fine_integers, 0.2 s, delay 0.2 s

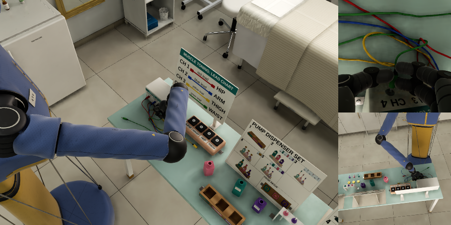R 735 80 861, -12 32 -94, -49 81 34, 1, tips 0 -13 158, 15 10 160, -15 11 161. Base. Camera 344 -920 2337, 24 55 -80, 92 -39 0
73459,8049,86108,8029,-29583,-5380,133,0,-1298,15848,1517,1024,16048,-1517,1145,16061,0,0,0

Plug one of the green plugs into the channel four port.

74254,8281,86070,8030,-29597,-5366,0,0,248,14849,1517,-314,15263,-1517,-269,15256,-10,-7,-1
